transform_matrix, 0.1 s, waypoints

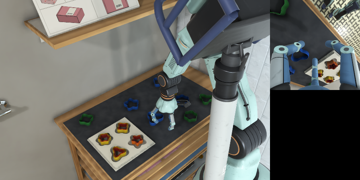R 348 -27 937, 0 1 -100, -21 98 1, 66, tips 0 -41 146, 36 20 147, -36 20 146. Base. Camera -254 628 1823, 62 -49 -62, -64 -77 -3
matrix: -0.977 -0.214 0.005 0.348 -0.214 0.977 0.007 -0.027 -0.006 0.006 -1.000 0.937; gripper: 0.066; thumb: 0.000 -0.041 0.146; index: 0.036 0.020 0.147; middle: -0.036 0.020 0.146
base: 0.000 0.000 0.000

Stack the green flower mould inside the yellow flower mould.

matrix: -0.985 -0.174 0.002 0.339 -0.174 0.985 -0.002 -0.105 -0.002 -0.003 -1.000 0.936; index: 0.036 0.021 0.147
base: 0.000 0.001 -0.001
